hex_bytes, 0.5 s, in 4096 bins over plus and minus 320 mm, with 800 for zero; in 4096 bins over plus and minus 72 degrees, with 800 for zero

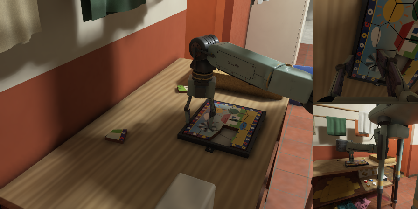R 142 522 885, 0 100 0, 98 0 -21, 62. Base. Camera 560, 0 47 88, 100 0 0

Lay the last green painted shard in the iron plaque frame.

96079679680280279847E800800800
